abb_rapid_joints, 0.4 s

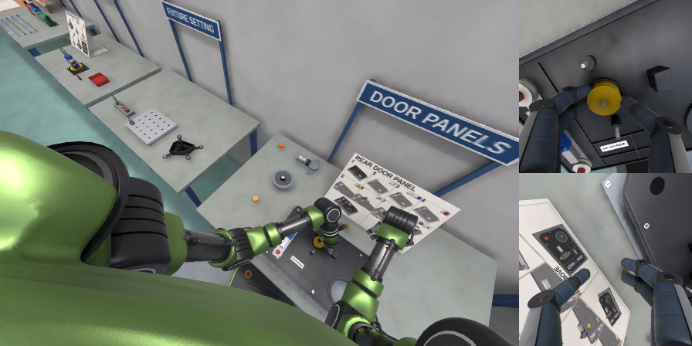R joints 15 -4 109 -20 -70 -150, 474 -364 133, 0 0 -100, -71 70 0, 43, tips 0 -31 145, 12 30 147, -12 30 146. L joints -46 12 80 39 -92 92, 356 -157 76, 1 1 -100, -71 -71 -2, 40, tips 0 29 145, 12 -28 146, -12 -29 147. Torso joints 789. Base. Camera 96 24 930, 49 20 -85, 37 -93 0
T_ROB_R: MoveAbsJ [15.1,-3.5,108.8,-19.6,-70.3,-149.7], vmax, fine, tool0;
T_ROB_R: g_MoveTo 43.3;
T_ROB_R: Set_thumb [0.0,-30.6,145.5];
T_ROB_R: Set_index [11.5,29.9,146.7];
T_ROB_R: Set_middle [-11.5,29.6,146.3];
T_ROB_L: MoveAbsJ [-45.7,12.4,80.3,39.1,-91.7,92.1], vmax, fine, tool0;
T_ROB_L: g_MoveTo 40.3;
T_ROB_L: Set_thumb [0.0,28.7,145.2];
T_ROB_L: Set_index [11.5,-28.3,146.4];
T_ROB_L: Set_middle [-11.5,-29.1,146.7];
Set_torso [788.8];
Set_base [0.0,0.0,0.0];

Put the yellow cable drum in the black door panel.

T_ROB_R: MoveAbsJ [14.3,-8.7,126.3,-19.1,-82.2,-153.1], vmax, fine, tool0;
T_ROB_R: g_MoveTo 43.9;
T_ROB_R: Set_thumb [0.0,-31.4,145.7];
T_ROB_R: Set_index [11.5,30.0,146.6];
T_ROB_R: Set_middle [-11.5,30.0,146.3];
T_ROB_L: MoveAbsJ [-45.6,12.3,80.5,39.3,-92.0,92.3], vmax, fine, tool0;
T_ROB_L: g_MoveTo 48.7;
T_ROB_L: Set_thumb [0.0,33.4,144.5];
T_ROB_L: Set_index [11.5,-33.7,146.6];
T_ROB_L: Set_middle [-11.5,-34.2,146.3];
